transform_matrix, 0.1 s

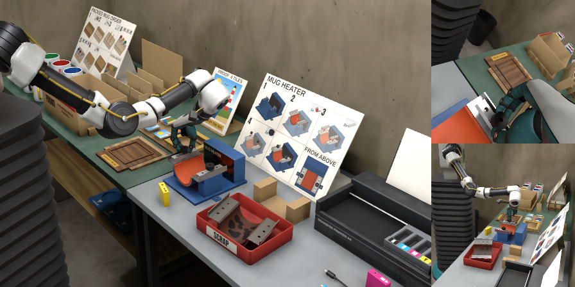R 452 -390 109, 0 0 -100, -8 100 0, 19, tips 16 30 124, 23 65 125, 6 64 124, -10 40 61, -21 40 55. Base. Camera -769 -1297 952, 74 48 -48, 54 -84 0
matrix: -0.997 -0.077 0.005 0.452 -0.077 0.997 -0.002 -0.390 -0.004 -0.002 -1.000 0.109; gripper: 0.019; thumb: 0.016 0.030 0.124; index: 0.023 0.065 0.125; middle: 0.006 0.064 0.124; ring: -0.010 0.040 0.061; little: -0.021 0.040 0.055
base: 0.000 0.000 0.000

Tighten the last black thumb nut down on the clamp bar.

matrix: -0.957 0.291 -0.003 0.452 0.291 0.957 -0.004 -0.389 0.001 -0.005 -1.000 0.109; gripper: 0.004; thumb: 0.017 0.050 0.117; index: 0.022 0.056 0.122; middle: 0.006 0.056 0.122; ring: -0.010 0.040 0.059; little: -0.021 0.040 0.054
